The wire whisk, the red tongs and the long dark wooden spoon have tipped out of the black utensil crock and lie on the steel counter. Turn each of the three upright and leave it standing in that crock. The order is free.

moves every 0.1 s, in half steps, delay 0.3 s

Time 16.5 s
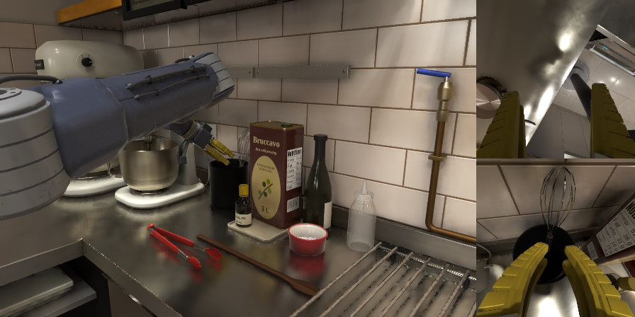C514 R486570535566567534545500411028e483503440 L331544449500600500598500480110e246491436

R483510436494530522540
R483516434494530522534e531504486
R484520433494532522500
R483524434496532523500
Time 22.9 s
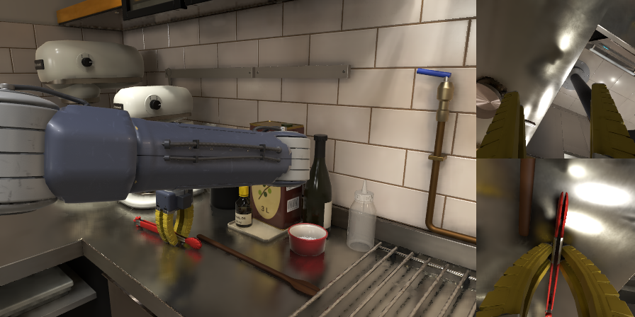C514 R454614473495600504439500421013e520542412 L331544449500600500598500480110e246491436

hold
hold
hold
hold
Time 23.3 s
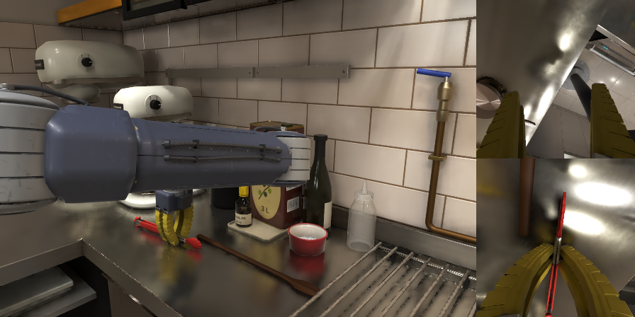C514 R454614473495600504439501421009e520542412 L331544449500600500598500480110e246491436

R504474505497498499500
R506448510496494495500
R511432523493486488500
R518430536488480481500
R523432542487478477500
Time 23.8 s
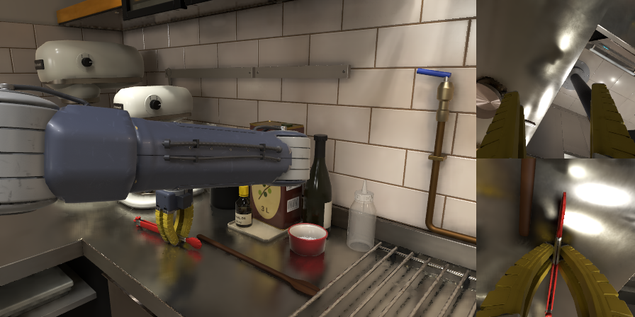C514 R455612473496600504440500420009e520540413 L331544449500600500598500480110e246491436

R524438544488476475500
R524440544490476474500
R525438546492476473500
R527434547492476473500
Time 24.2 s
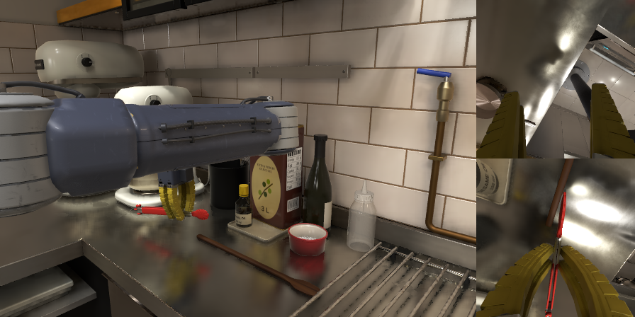C514 R459598480508600497451501413009e514526421 L331544449500600500598500480110e246491436

R526432550492476473500
R526430550493476471500
R526430550496476469500
R526432550497476471500
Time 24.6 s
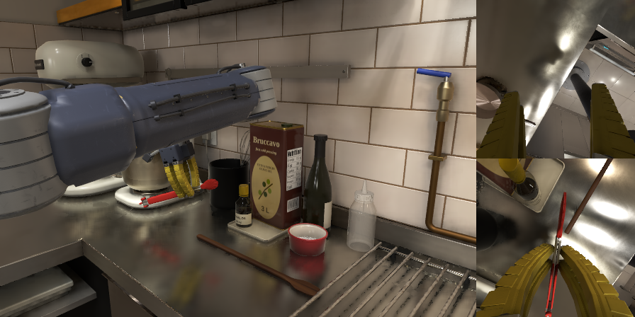C514 R464584490528596493468502405009e503510430 L331544449500600500598500480110e246491436

R527436552498476473500
R527438552500478472500e452462515
R527438552501476470500
R528438554502476471500
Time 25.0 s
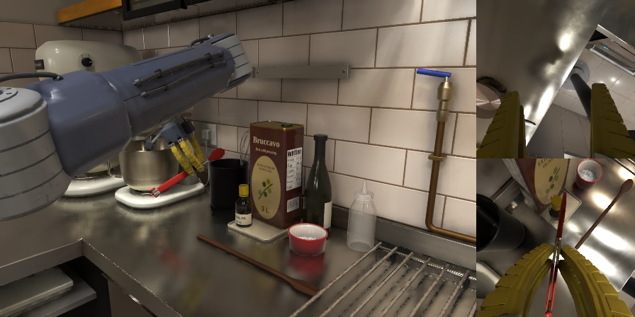C514 R470570501548587496486503401009e490496435 L331544449500600500598500480110e246491436

R526436554504476471500
R528438554506476472500
R528436556506476472500
R529438557508476471500
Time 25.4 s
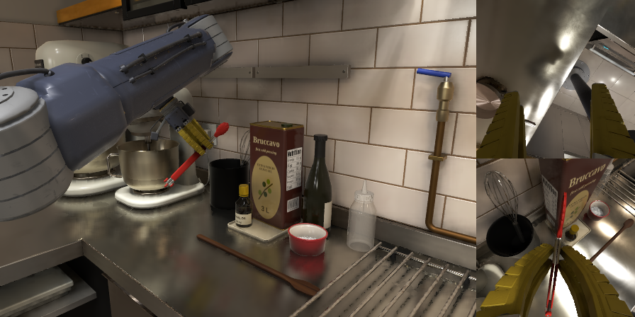C514 R476556512565575506505504400009e480488438 L331544449500600500598500480110e246491436

R527442558509476473500
R528448560511476472500
R529456562513476473500e500508504
R529468564513476473500e505520507
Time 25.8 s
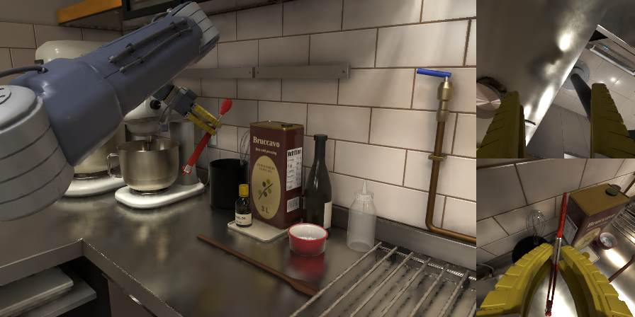C514 R482542524577560521523505403009e474482438 L331544449500600500598500480110e246491436

R530478566514478475500
R528492560515480477500
R523500553513480480500
R519508544511484483500
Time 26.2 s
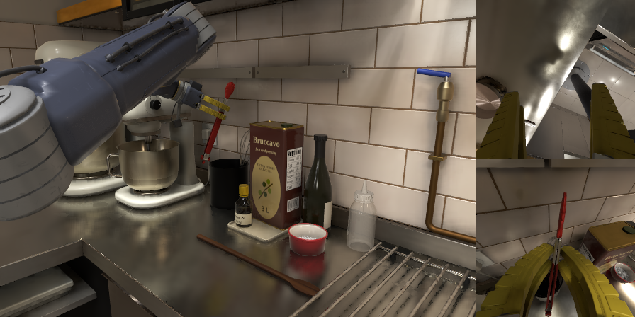C514 R489533538582541539540506409009e473483439 L331544449500600500598500480110e246491436

R516510535510488487500
R508510520506492493500
hold
hold
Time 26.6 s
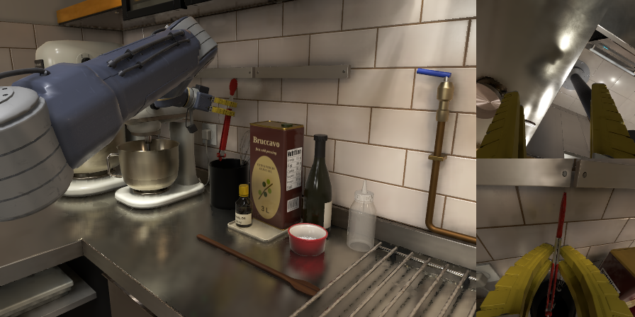C514 R494532550582525552553506415009e473490441 L331544449500600500598500480110e246491436

R498502501500498500500
hold
R500504500
R497526499
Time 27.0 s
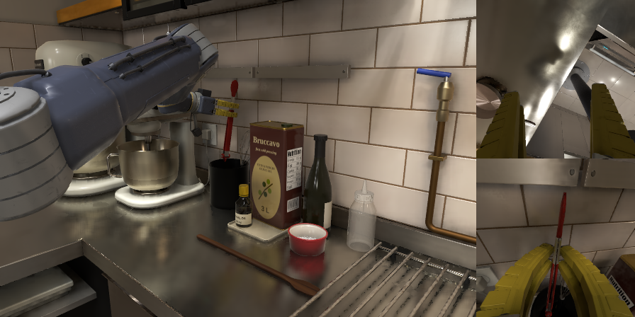C514 R495533552580521556556507417009e473492442 L331544449500600500598500480110e246491436

R496552500
R494572500
R491580499
R490582497
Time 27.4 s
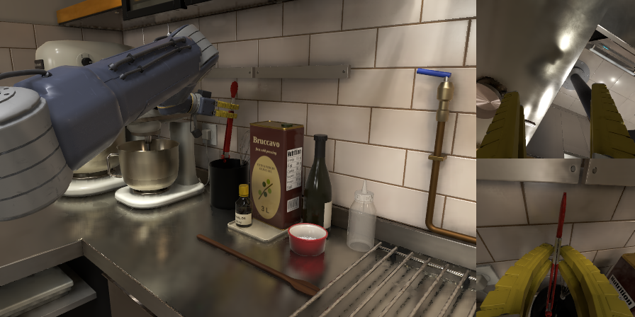C514 R495537552580521556556507418009e473496443 L331544448500600500598500480110e246491436

R491578499
R493570498
R493562498
R496552500
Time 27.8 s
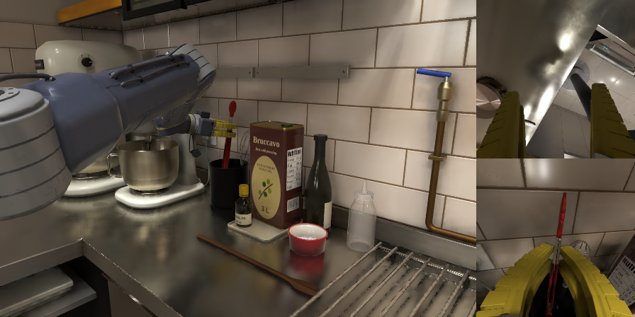C514 R493552552580521556556507418009e472503445 L331544449500600500598500480110e246491436

R496544500
R496534500
R497526499
R499514498
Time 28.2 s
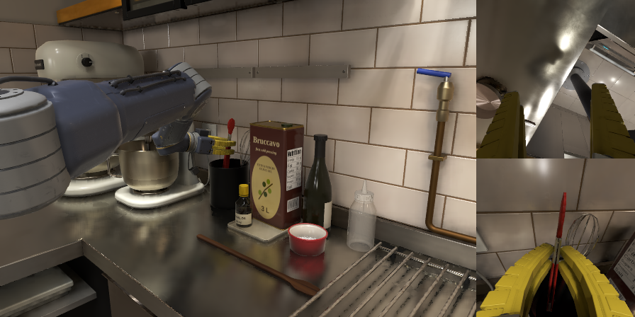C514 R492567552580521556556507418009e468514447 L331544449500600500598500480110e246491436

hold
hold
R497510499498500501540
R497510499498500501540
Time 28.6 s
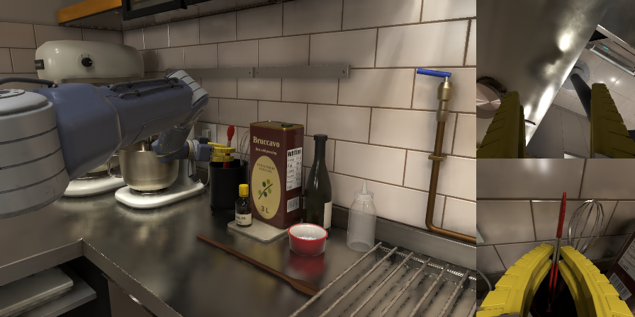C514 R491571552580520556556507418009e467516447 L331544448500600500598500480110e246491436

R497508497498500501540
R497506497500500500540
R497500499500500500540
R497498499500500500540
R500498500500500500540
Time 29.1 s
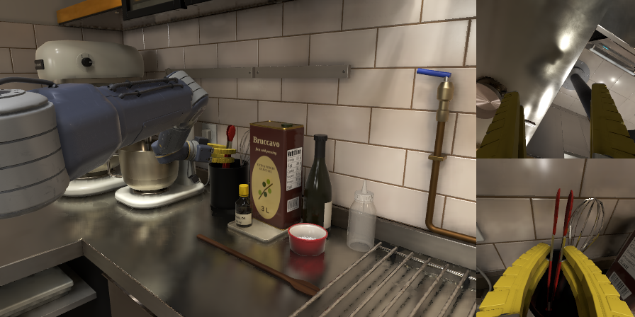C514 R491572552580520556556507418026e467516448 L331544449500600500598500480110e246491436

R500498500500500500540
R500500500500500500539
hold
hold
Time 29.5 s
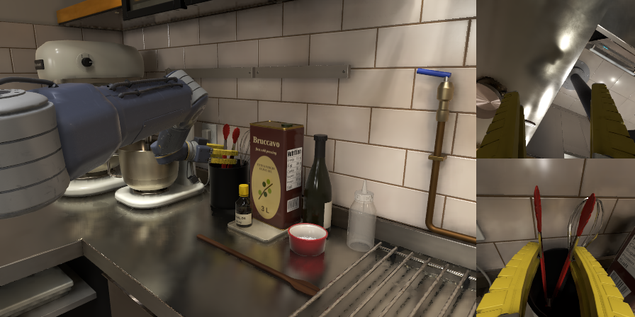C514 R491572551580520556556507418061e467516448 L331544449500600500598500480110e246491436

hold
R482488488
R465476471498502501500
R467466449496508506500
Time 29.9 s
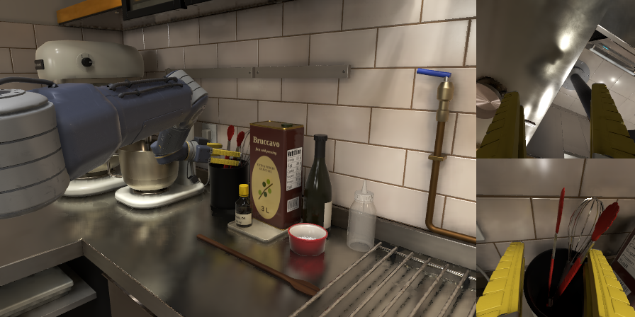C514 R491572551580520556556507418100e467516448 L331544449500600500598500480110e246491436

R480466428492514512500
R506472416489522517500
R524482413487526520460
R533494414485528523460
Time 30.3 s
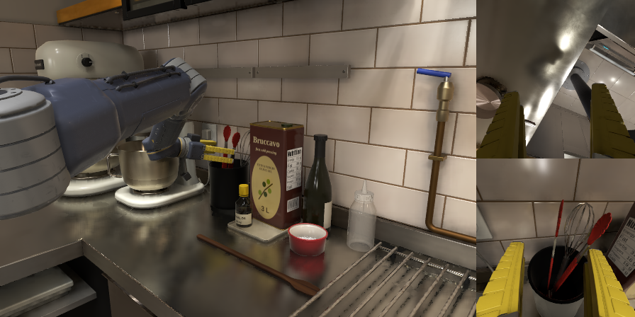C514 R485566543581524553553507416100e468502446 L331544449500600500598500480110e246491436

R531500415488530524460
R525506417489530526500
R522512418489528528460
R518518420492526529467
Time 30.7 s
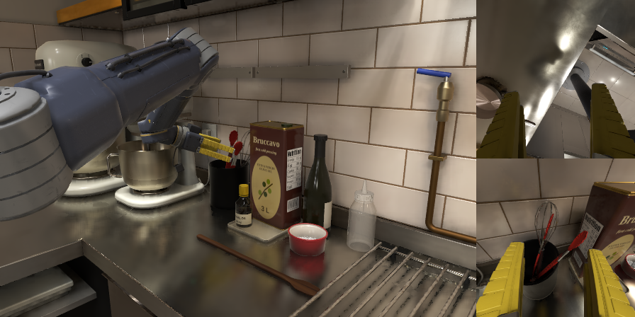C514 R489563524584540536536506407099e477491440 L331544449500600500598500480110e246492436

R516520421494526528500
R513520424494526528500
R515520423495526530500
R518514424496526529500
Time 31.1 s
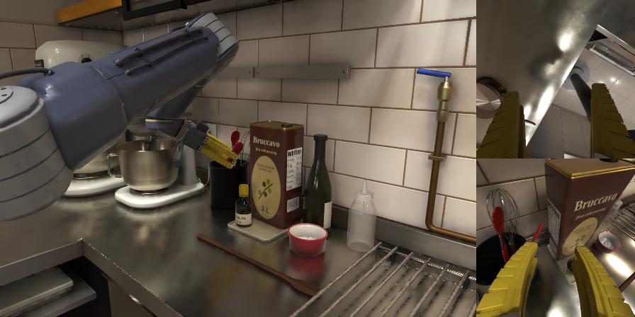C514 R494566507579559517517506402052e489488433 L331544449500600500598500480110e246492436

R518510426498526529500
R521508427499526530500e579516443
R523510428502526532500
R527514427504526531500
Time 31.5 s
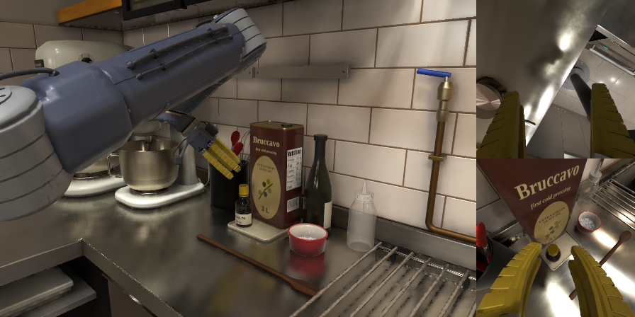C514 R496569492569573503500505400051e499488427 L331544449500600500598500480110e246492436

R526516425503524529500
R528520424505524528500
R528528424507526528500
R528536424508526527500
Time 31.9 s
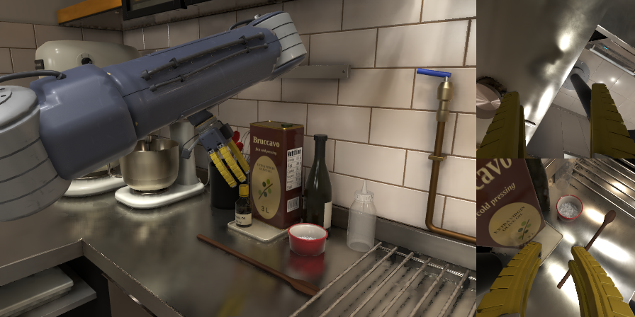C514 R501571477550586493480504402051e517491413 L331544449500600500598500480110e246492436

R529544426508526527500
R529550426510526526500
R529554426512526525500
R528556429511524523500
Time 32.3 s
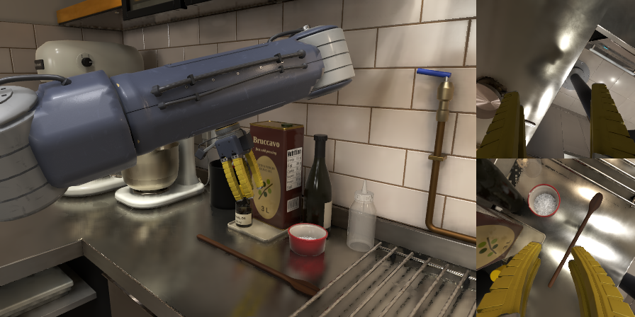C514 R507577460530595491461503408051e533500394 L331544449500600500598500480110e246492436

R528558433513524523500
R524560441513524521500
R520560447512520519500
R515556462510514513500
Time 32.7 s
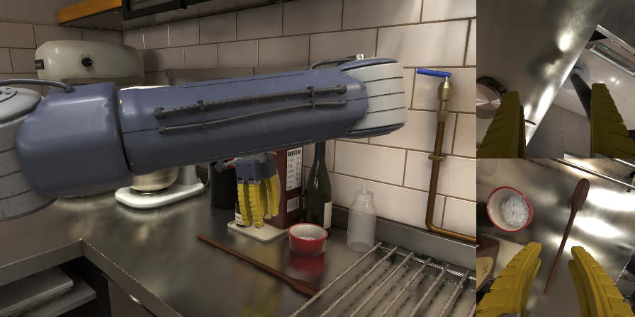C514 R514590442508600496442501419051e546515365 L331544449500600500598500480110e246492436

R510546477507510508500
R505526490
hold
hold
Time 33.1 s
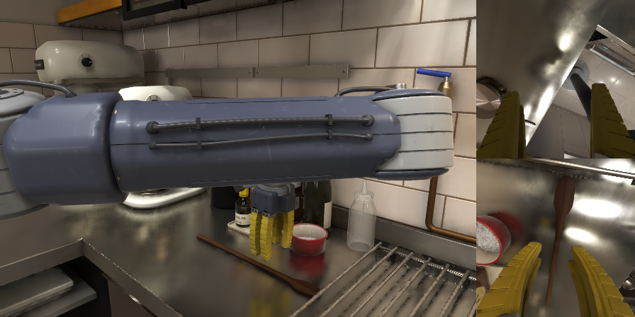C514 R518602433497600503432500427051e548521352 L331544448500600500598500480110e246492436

hold
R500504500500500500479
R498508501
R498510501
R498512501500502500500
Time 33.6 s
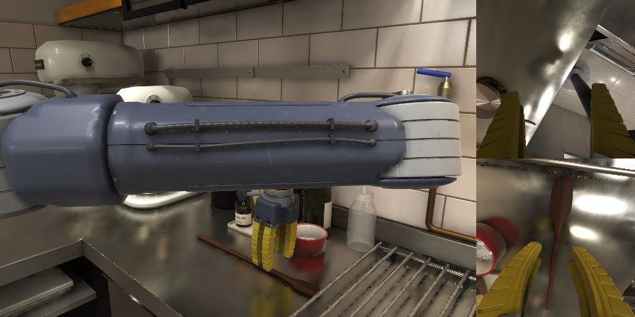C514 R518605431495600505430500428051e548522350 L331544449500600500598500480110e246491436

R500512500
R501510502
R501510502
R498512501
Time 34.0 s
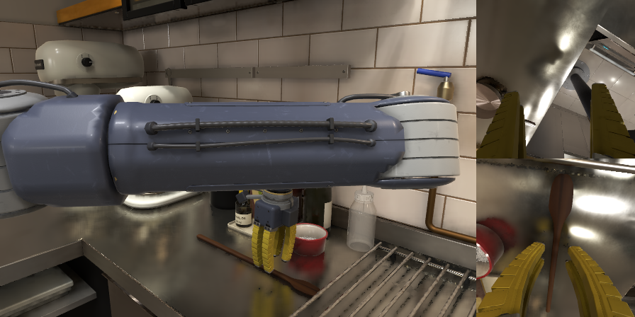C514 R518607431495600505430500429033e548522351 L331544449500600500598500480110e246491436

R498512501
R500510500
R500510500
R498512501
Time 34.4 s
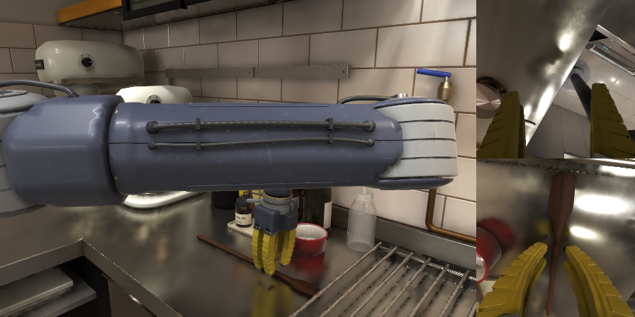C514 R518610432495600505430500429031e548523352 L331544449500600500598500480110e246491436

R499512503
R501510502
R500510500
R498512501
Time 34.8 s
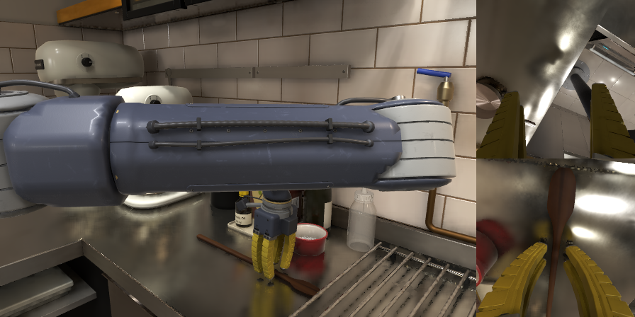C514 R518612432495600505430500429031e548524352 L331544449500600500598500480110e246491436

R500500500
hold
hold
hold
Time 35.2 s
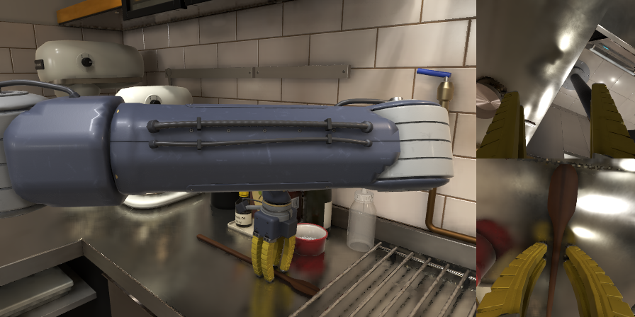C514 R518613432496600505430500429032e548524353 L331544448500600500598500480110e246491436

hold
hold
R499506498500500500490
R499510498500500500490
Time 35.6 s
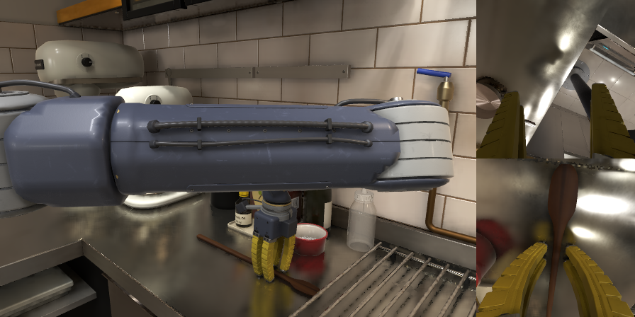C514 R518613432495600505430500429031e548524353 L331544449500600500598500480110e246491436

R499510498500500500490
hold
hold
R500510500501500502490
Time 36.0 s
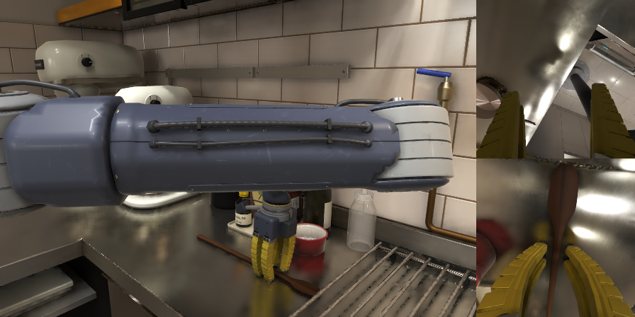C514 R518613432496600505430501429031e548524353 L331544448500600500598500480110e246491436

R500508500501500502490
R500508500500500500490
R500508500500500500490
R500508500501500502493
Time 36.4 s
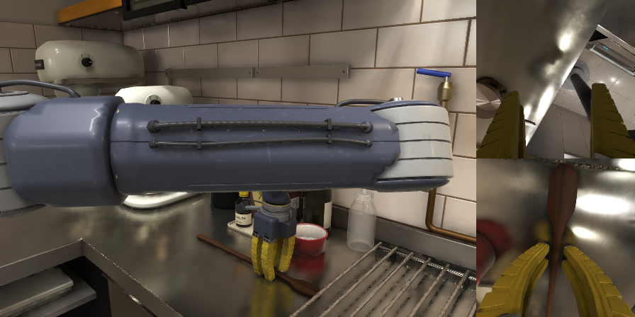C514 R518613432495600505430500429024e548524353 L331544448500600500598500480110e246491436

hold
hold
hold
hold
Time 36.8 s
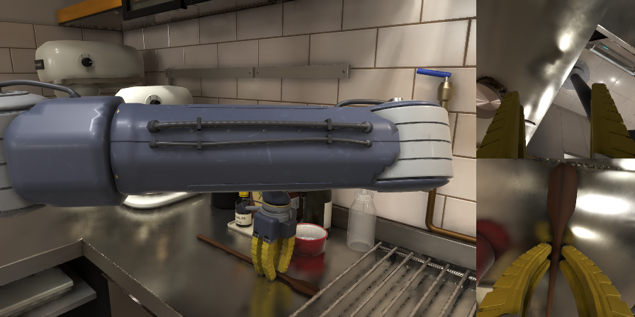C514 R518614432495600505430500429016e548524353 L331544448500600500598500480110e246491436

hold
R498480507499498498496
R495454515496496495500
R489432532489490489500
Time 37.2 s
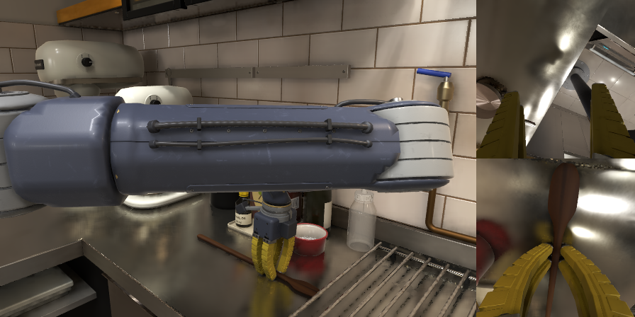C514 R518614432495600505430500429012e548524353 L331544448500600500598500480110e246491436

R484424547485484482500
R478422560483482479500
R476424565482480477500e466444615
R478428569482478475500
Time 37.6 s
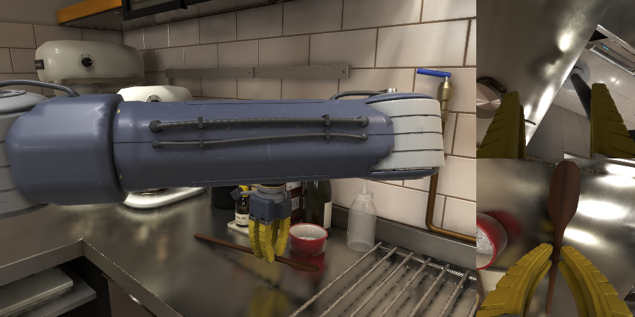C514 R516603437501600500434500425011e548522357 L331544448500600500598500480110e246491436

R478428569481480473500
R477428567483480472500
R476426570485478474500
R477426572487478473500
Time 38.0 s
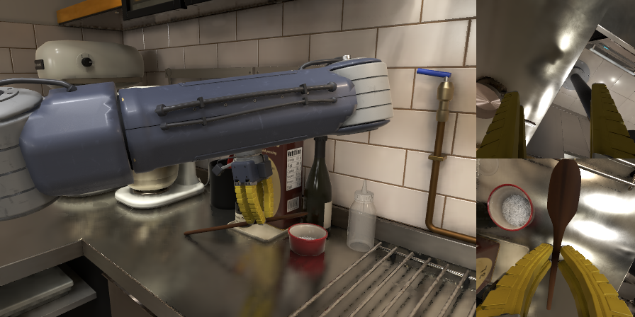C514 R511587451519598489446500416011e541511380 L331544449500600500598500480110e246491436

R476426570488480470500
R476426570488480470500
R481440557491484478500
R489470528497492488500
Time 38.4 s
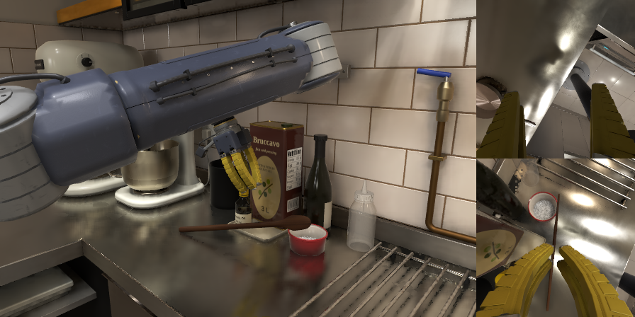C514 R506571466540590483460500408008e527496402 L331544449500600500598500480110e246491436

hold
hold
hold
R500500500
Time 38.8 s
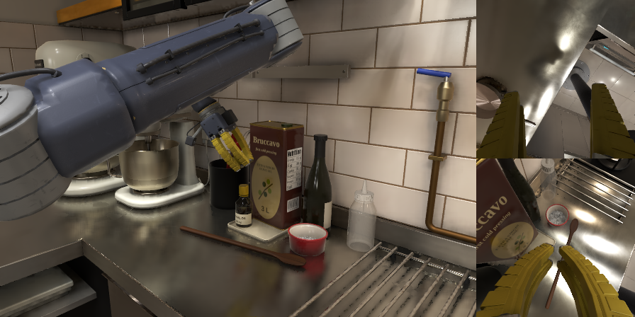C514 R503561475553583483469501405008e513485414 L331544449500600500598500480110e246491436

hold
hold
R504524488504504509540
R509548475505510519540
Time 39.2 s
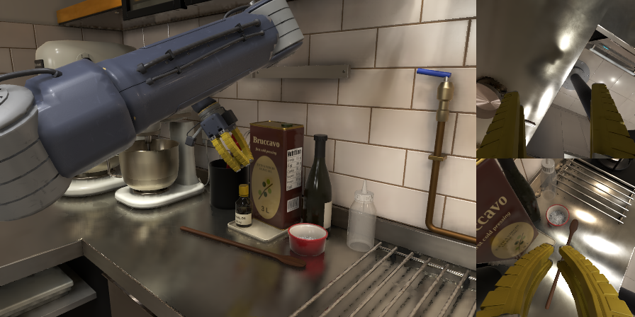C514 R503561475553583483469501405008e513485414 L331544448500600500598500480110e246491436

R515564468508512527540
R513570467512514530540
R512572465514514529500
R513572467514514531500
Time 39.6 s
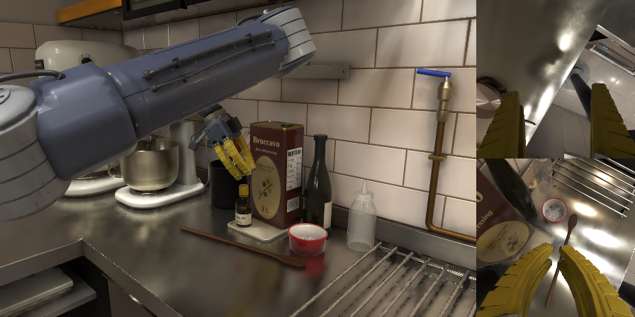C514 R504568471544588484464500407016e518490411 L331544449500600500598500480110e246492436

R511572468514514531500
R511574468516514530500
R510568470515514528500
R509560475513512523500
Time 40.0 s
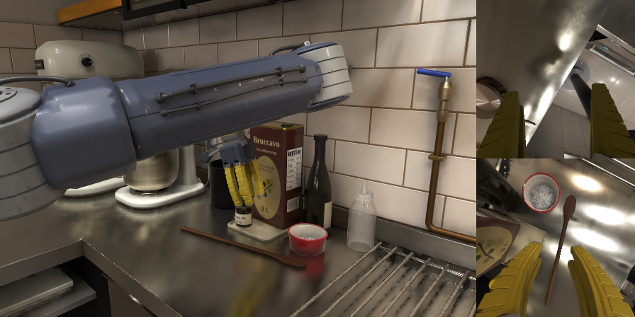C514 R507584464522597489455500411051e531504398 L331544449500600500598500480110e246492436

R506554483510508515500
R505548490506504510500
R502528495
hold
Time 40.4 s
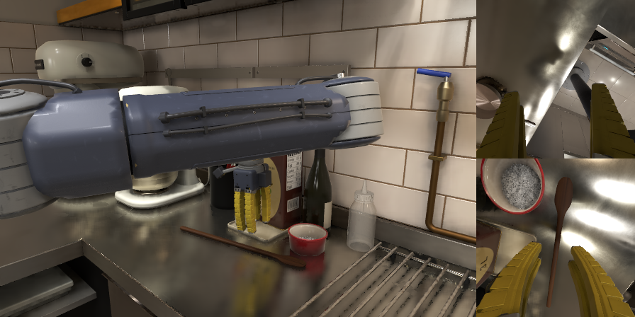C514 R509598458504600498446500416051e540517384 L331544449500600500598500480110e246492436

R500500500
hold
R500504500500500500479
R501518497
R502534495
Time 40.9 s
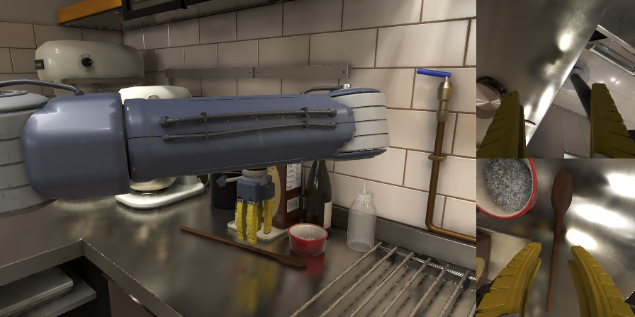C514 R509603457500600500445500416051e541521381 L331544448500600500598500480110e246491436

R502540495
R500538496
R499530498
R500522500
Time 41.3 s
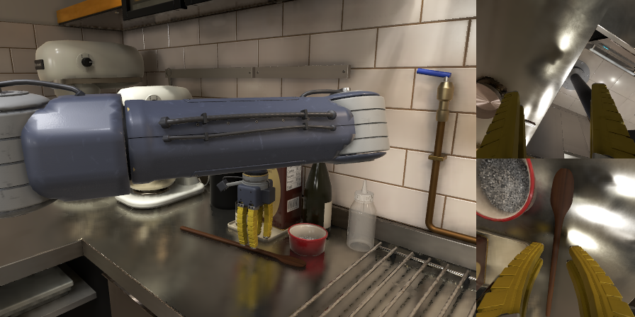C514 R510608457500600499445500416032e541524381 L331544449500600500598500480110e246491436

R500512500
hold
R500506500500502500490
R500506500500502500490
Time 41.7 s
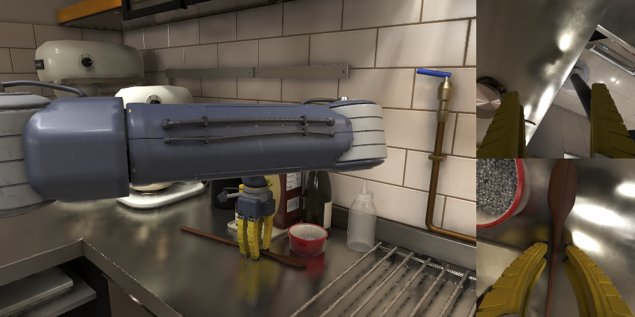C514 R510614456500600500445500416031e541526381 L331544449500600500598500480110e246491436

R500506500500500500490
R500506500500500500481
hold
hold
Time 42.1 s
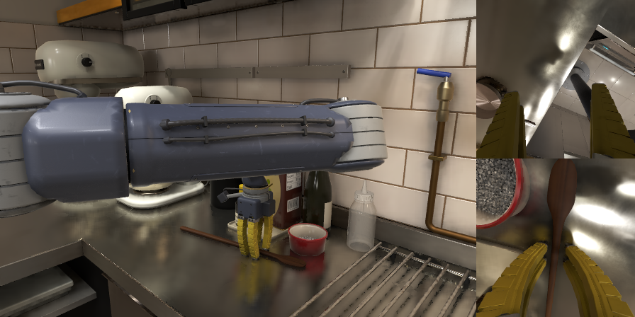C514 R510614456500600500445500417028e541526381 L331544448500600500598500480110e246491436

hold
R500504500
hold
R500504500500500500496
